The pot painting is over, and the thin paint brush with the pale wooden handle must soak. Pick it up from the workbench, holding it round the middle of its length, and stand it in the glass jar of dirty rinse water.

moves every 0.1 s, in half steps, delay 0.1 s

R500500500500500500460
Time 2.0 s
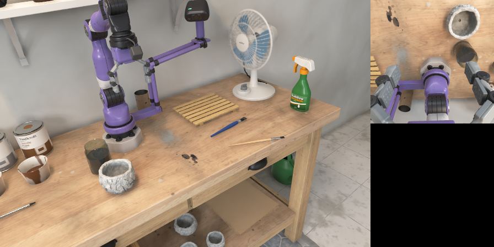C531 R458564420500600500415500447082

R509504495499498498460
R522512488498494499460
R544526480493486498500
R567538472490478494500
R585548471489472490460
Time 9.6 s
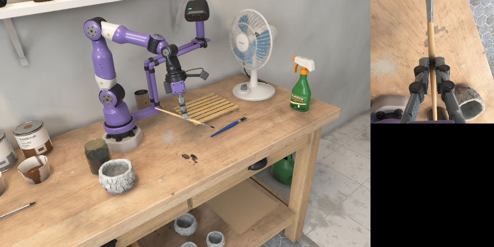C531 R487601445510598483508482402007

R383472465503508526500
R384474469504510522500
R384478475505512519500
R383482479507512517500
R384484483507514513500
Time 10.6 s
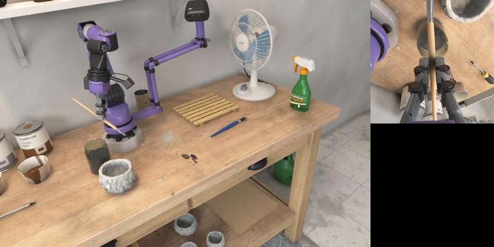C531 R423590434482598493489491401007

R401486508506512521500
R418486509509510518500
R444490509508506514500
R468494504505504509500
R486498502
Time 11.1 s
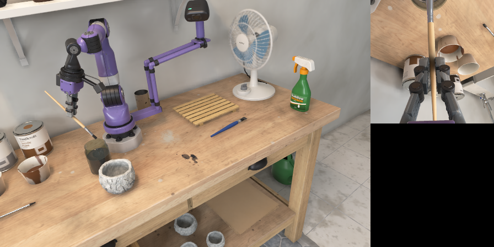C531 R401586436468595500481494402007

R496500501501500502500
hold
hold
R505510497501500504500
R511524495505502509500
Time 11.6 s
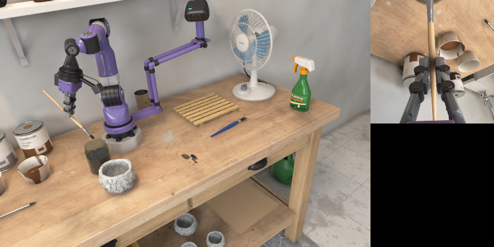C531 R400586436466594501481494402007

R517540495507504513500
R523550494507506517500
R527556491507506517500
R527556491508504516500
R525554493508504516500
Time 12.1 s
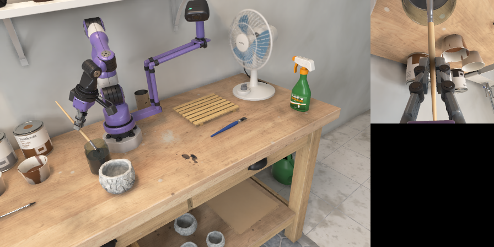C531 R406599434452587510477498403007

R525552493506506515500
R521546494503504512500
R515536496503502510500
R512522497503502505500
R507512496
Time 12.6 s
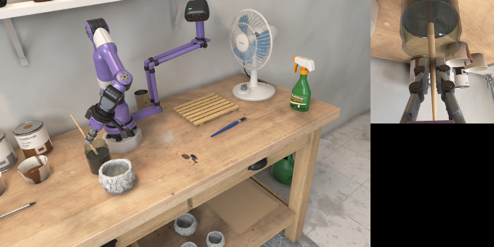C531 R411612433441579516474500403007

hold
hold
hold
R500500500500500500513
hold
hold
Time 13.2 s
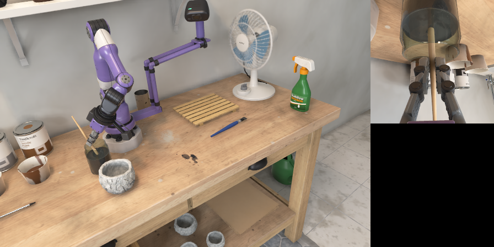C531 R412613432441579516474500404007

hold
hold
hold
R504494499
R514482496
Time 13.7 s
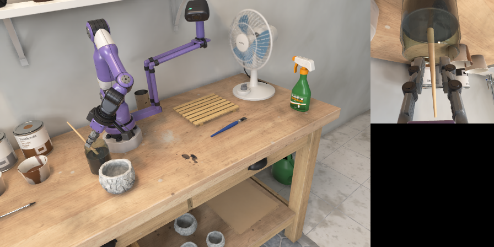C531 R412613432441579516474500404020

R529468492500500500540
R546458486501500502540
R561458482500500500540
R572466481497500495540
R564478483494498491540
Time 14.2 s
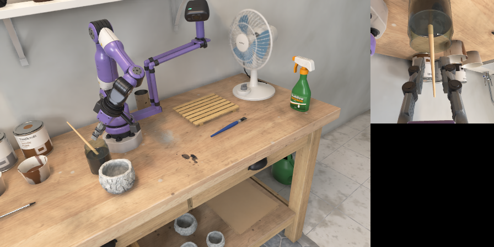C531 R422604429441579516474500403020

R543490489495498491540
R523496494496498493528
R510498497
hold
hold
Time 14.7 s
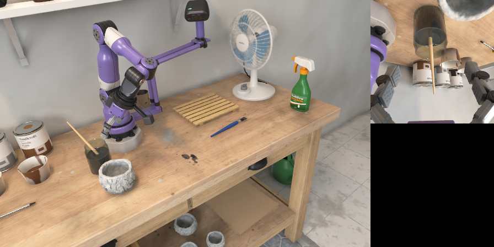C531 R432600426446583511475497403082

hold
hold
hold
hold
hold
